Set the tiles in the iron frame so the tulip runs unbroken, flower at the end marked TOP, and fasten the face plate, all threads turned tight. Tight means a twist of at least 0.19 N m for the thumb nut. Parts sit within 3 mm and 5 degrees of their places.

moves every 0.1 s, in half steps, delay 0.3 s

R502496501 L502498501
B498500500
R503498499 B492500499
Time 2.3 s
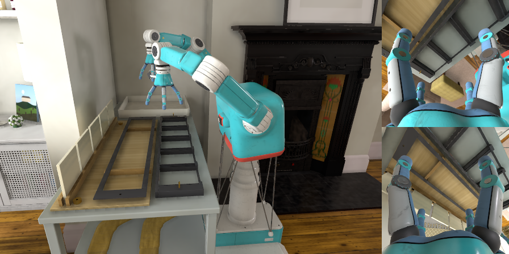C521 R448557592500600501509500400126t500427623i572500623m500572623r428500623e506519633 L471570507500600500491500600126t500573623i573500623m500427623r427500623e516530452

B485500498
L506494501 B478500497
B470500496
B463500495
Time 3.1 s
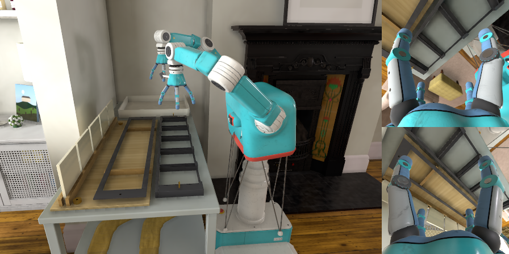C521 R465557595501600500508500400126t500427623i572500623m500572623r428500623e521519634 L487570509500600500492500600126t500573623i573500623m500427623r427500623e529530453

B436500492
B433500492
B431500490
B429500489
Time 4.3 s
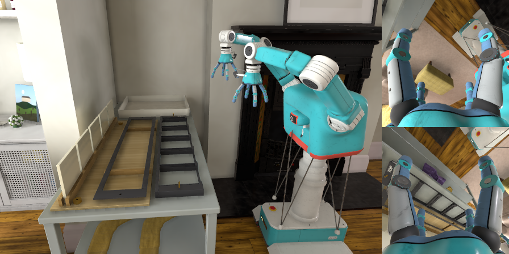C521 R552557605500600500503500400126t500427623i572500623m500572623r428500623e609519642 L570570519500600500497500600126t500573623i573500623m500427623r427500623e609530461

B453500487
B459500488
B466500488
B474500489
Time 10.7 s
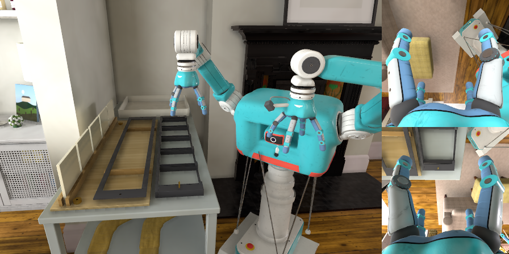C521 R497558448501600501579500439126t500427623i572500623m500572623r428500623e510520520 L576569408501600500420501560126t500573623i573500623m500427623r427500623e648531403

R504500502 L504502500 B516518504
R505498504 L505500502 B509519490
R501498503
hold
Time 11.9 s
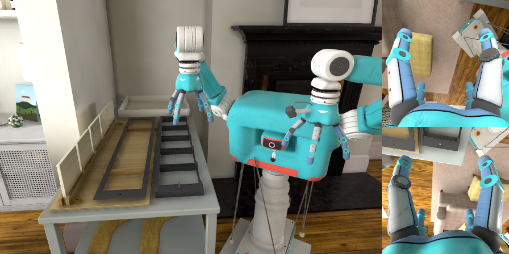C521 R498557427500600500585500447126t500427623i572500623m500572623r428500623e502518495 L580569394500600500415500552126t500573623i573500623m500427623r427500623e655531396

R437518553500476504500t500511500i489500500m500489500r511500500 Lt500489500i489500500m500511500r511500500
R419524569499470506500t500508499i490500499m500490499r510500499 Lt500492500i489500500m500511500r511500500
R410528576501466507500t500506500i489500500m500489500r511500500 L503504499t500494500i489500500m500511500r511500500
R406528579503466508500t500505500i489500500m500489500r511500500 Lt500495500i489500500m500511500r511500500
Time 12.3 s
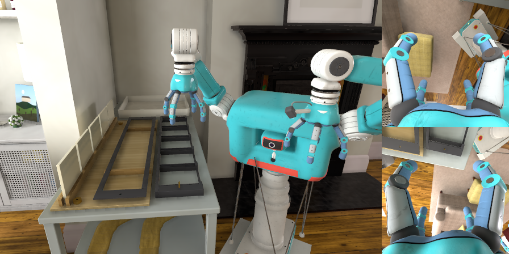C521 R492558432498600500588502453111t500437624i562500624m500562624r438500624e499518499 L580569394500600500415500552112t500563623i563500624m500437624r437500624e654531396

R406530581503466508500t500505500i488500500m500488500r512500500 Lt500495500i489500500m500511500r511500500
R404530585502464510500t500507500i489500500m500489500r511500500 Lt500494500i489500500m500511500r511500500
R402530584502464510500t500508500i488500500m500488500r512500500 Lt500492500i489500500m500511500r511500500
R405530583503466508500t500509500i488500500m500488500r512500500 Lt500491500i488500500m500512500r512500500
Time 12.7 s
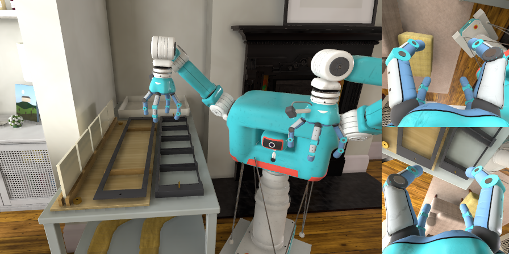C521 R472564449493600500597507477091t500445623i550500623m500550623r450500623e486522516 L580569394500600500415500552091t500555624i550500624m500450624r450500624e655531396

R406530581505466509500t500508500i488500500m500488500r512500500 Lt500491500i488500500m500512500r512500500
R403530582504464511500t500510500i493500500m500493500r507500500 Lt500491500i489500500m500511500r511500500
R403528582505464509500t500512500i494500500m500494500r506500500 Lt500488499i494500499m500506499r506500499
R405528583507466510500t500512500i496500500m500496500r504500500 Lt500487500i496500500m500504500r504500500
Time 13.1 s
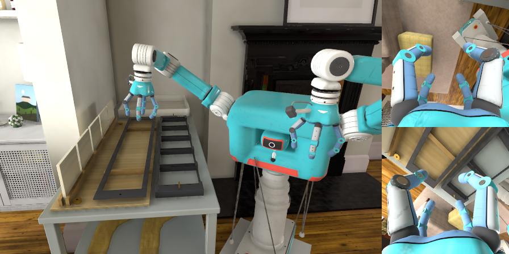C521 R450571468487599499599513503067t500455623i536500624m500536624r464500624e477532533 L580569394500600500415500552068t500545624i537500624m500463624r463500624e655531396

R406530581507466510500t500504499i492500498m500492498r508500498 Lt500496499i492500498m500508498r508500498
R406530581507466510500t500513495i477500491m500477491r523500491 Lt500487495i477500491m500523491r523500491
R403530582507464510500t500504499i495500499m500495499r505500499 Lt500496499i495500499m500505499r505500499
R405528583507464510500t500512497i488500495m500488495r512500495 Lt500487496i488500494m500512494r512500494
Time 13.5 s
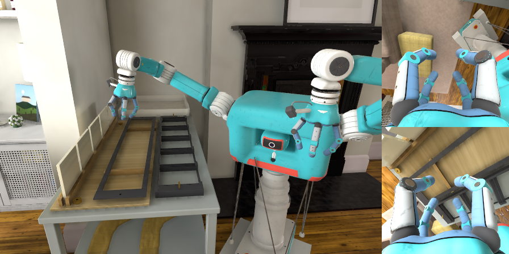C521 R429577487481598499594518530047t500469623i529500623m500529623r471500623e472542547 L580569394500600500415500552046t500531623i529500623m500471623r471500623e655531396

R406530581509466510500t500497503i512500504m500512504r488500504 Lt500503502i512500504m500488504r488500504
R408530580509466510500t500496502
R411530579509466510500
R420528574509468510500
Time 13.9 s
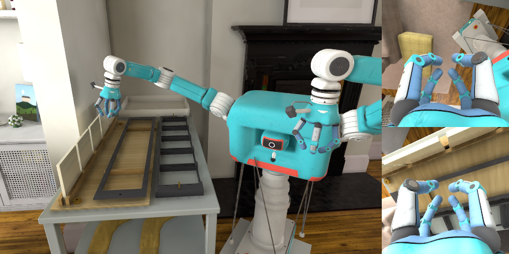C521 R407583506476597498582521554023t500478621i515500619m500515619r485500619e471550554 L580569394500600500415500552022t500521620i515500618m500485618r485500618e655531396

R438522558508474508500 Lt500501501
R459514539505482504500
R481508518503490503500
hold
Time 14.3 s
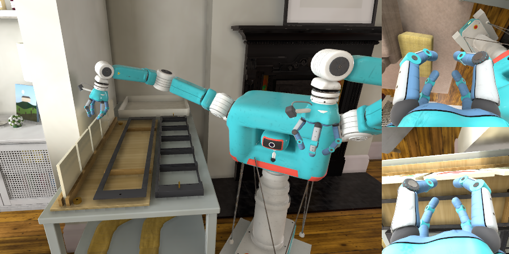C521 R388589523471596497565522572041t500473623i527500623m500527623r473500623e470553554 L580569394500600500415500552040t500527623i527500623m500473623r473500623e655531396

hold
hold
hold
hold
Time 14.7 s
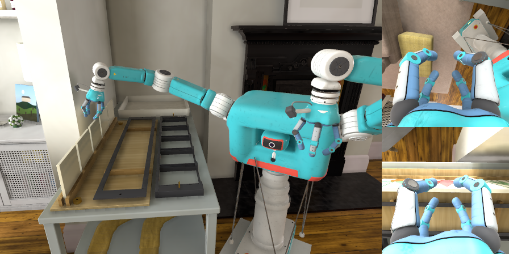C521 R383590527469595497560522577042t500472623i527500623m500527623r473500623e469553551 L580569394500600500415500552041t500528623i527500623m500473623r473500623e655531396

R511504496 L504504495
L504506495
hold
hold
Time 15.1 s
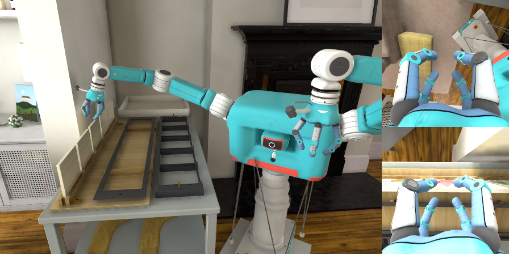C521 R383590527469595497560522577042t500472623i528500623m500527623r473500623e469553552 L580569394500600500415500552041t500528623i527500623m500473623r473500623e655531396

hold
R511512500
R513522501
R512530503502502501500 L501502498
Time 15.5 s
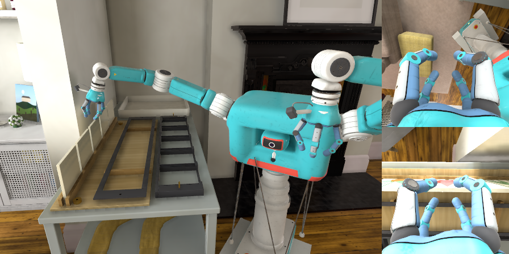C521 R383591527469595497560522577042t500472623i528500623m500528623r473500623e469553552 L580569394500600500415500552041t500528623i527500623m500473623r473500623e655531395

R510534502
R508536501
R509536500501500498500t500504500i496500500m500496500r504500500
R508530497i495500500m500495500r505500500
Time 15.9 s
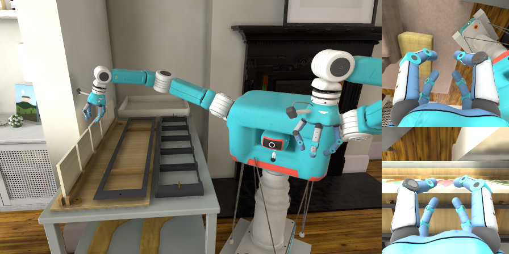C521 R384595527468595498561522576042t500472623i528500623m500528623r473500623e469554554 L580569394500600500415500552041t500528623i527500623m500473623r473500623e655531395

R508522497t500505500i495500500m500495500r505500500
R507512499t500504500i495500500m500495500r505500500
Rt500504500i495500500m500495500r505500500
Rt500504500i495500500m500495500r505500500
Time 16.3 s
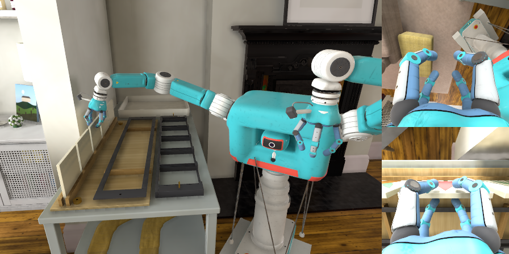C521 R384602528468595498561522576035t500476623i524500623m500524623r476500623e469556556 L580569394500600500415500552041t500528623i527500623m500473623r473500623e655531396

Rt500504500i495500500m500495500r505500500
Rt500504500i495500500m500495500r505500500
Rt500505500i495500500m500495500r505500500
Rt500505500i495500500m500494500r506500500
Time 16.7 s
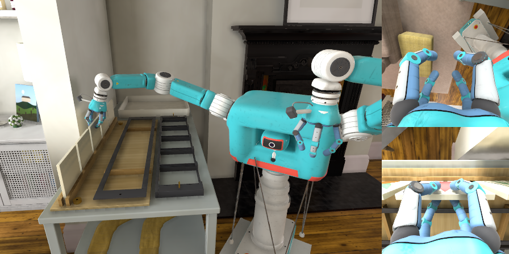C521 R384603528469595498561522576024t500481623i519500623m500519623r481500623e469556556 L580569394500600500415500552041t500528623i527500623m500473623r473500623e655531396

Rt500502499i496500498m500496498r504500498
Rt500507496i488500493m500488493r512500493
Rt500512492i481500488m500480488r520500488
Rt500514492i479500487m500478487r522500487
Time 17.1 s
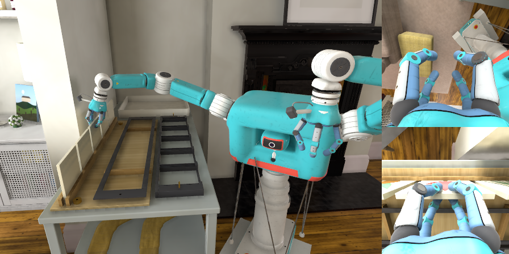C521 R384602528469595498561522576018t500484624i516500624m500516624r484500624e469556556 L580569394500600500415500552041t500528623i527500623m500473623r473500623e655531396

Ri480500488
R508500497
Rt500512493
hold
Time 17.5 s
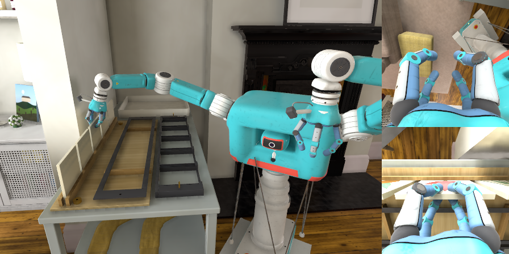C521 R384603528469595498561521576016t500486622i514500623m500515623r485500623e469556556 L580569394500600500415500552041t500528623i527500623m500473623r473500623e655531396

R505492498
R507482499
R508468497
R508458497
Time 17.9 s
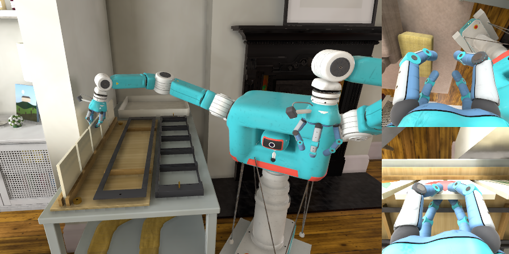C521 R384603528469595498561521576016t500486622i514500623m500515623r485500623e469556556 L580569394500600500415500552041t500528623i527500623m500473623r473500623e655531396

R511452496
R515454496
R531460498
R552470501501500503500
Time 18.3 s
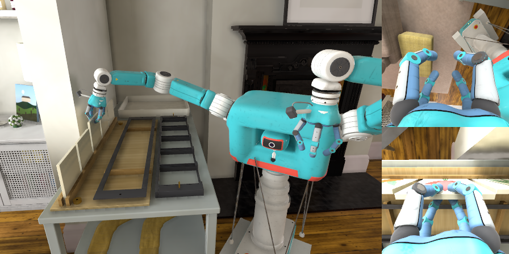C521 R384596528470595498561521576016t500486622i514500623m500515623r485500623e469555555 L580569394500600500415500552041t500528623i527500623m500473623r473500623e655531396

R571478507 L503502499
R584486508
R576492505
R558494502i482500490
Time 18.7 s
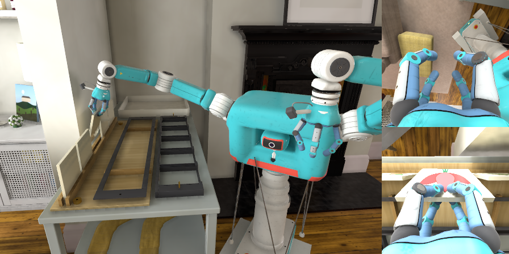C521 R391588528468595498561522576013t500487621i513500622m500513623r487500623e471555560 L580569394500600500415500552041t500528623i527500623m500473623r473500623e655531396

R531496498
R512498497
hold
hold
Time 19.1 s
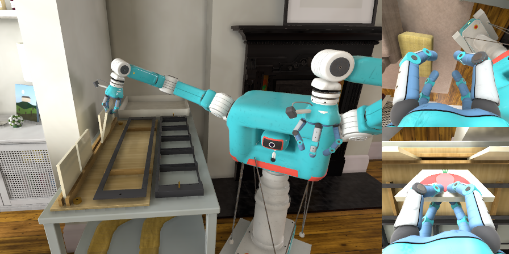C521 R404586530468595498561522576013t500487621i513500622m500513623r487500623e475562571 L580569394500600500415500552041t500528623i527500623m500473623r473500623e655531396

hold
hold
hold
R504498495
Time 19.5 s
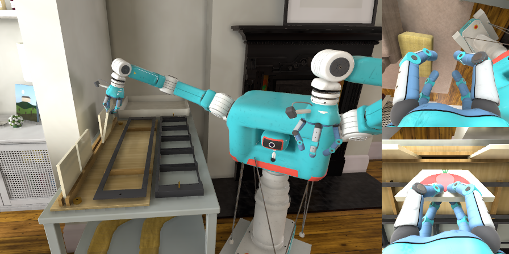C521 R405587530468595498561522576013t500487621i513500622m500513623r487500623e476562572 L580569394500600500415500552041t500528623i527500623m500473623r473500623e655531396

hold
hold
hold
R522496479500494496500t500518489i472500480m500471477r529500478
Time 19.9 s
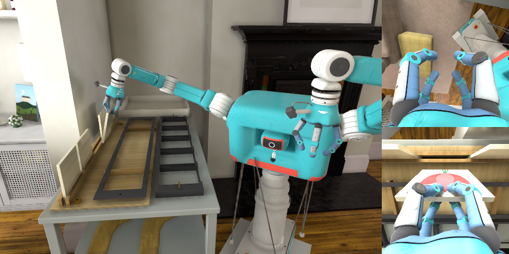C521 R405587530468595498561522576013t500487621i513500622m500513623r487500623e476562572 L580569394500600500415500552041t500528623i527500623m500473623r473500623e655531396

R542496459500490491500t500526481i463500467m500462463r537500464
R563494440500484485500t500526480i463500466m500462462r538500462
R579492425498478480500m500462461
R587492416496476479500t500525481m500461461
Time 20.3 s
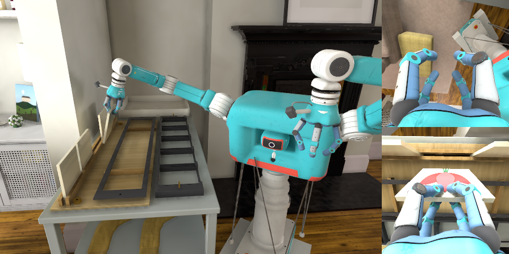C521 R407586527470596497559520578012t500487621i512500622m500513622r487500622e475562572 L580569394500600500415500552041t500528623i527500623m500473623r473500623e655531396

R591492411494476478500
R594492410495474476500
R595490408493474475500
R594490410493474477500
